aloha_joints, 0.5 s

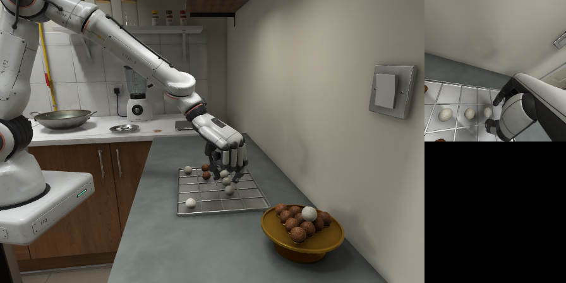R joints -21 15 113 -58 33 68, 643 154 67, 1 0 -100, 96 -28 1, 22, tips 21 36 176, 21 97 178, 9 61 105, -14 57 94, -30 55 85. Torso joints 533. Base. Camera 727 -586 397, -16 94 -29, 99 16 -2
[-0.365, 0.270, 1.976, -1.009, 0.583, 1.186, 0.16, 0.021, 0.036, 0.176, 0.021, 0.097, 0.178, 0.009, 0.061, 0.105, -0.014, 0.057, 0.094, -0.030, 0.055, 0.085, 0.533, 0.000, 0.000, 0.000]

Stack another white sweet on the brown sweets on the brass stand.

[-0.356, 0.316, 1.966, -1.044, 0.549, 1.240, 0.16, 0.021, 0.036, 0.176, 0.021, 0.096, 0.178, 0.009, 0.062, 0.105, -0.014, 0.058, 0.094, -0.030, 0.055, 0.085, 0.533, 0.000, 0.000, 0.000]
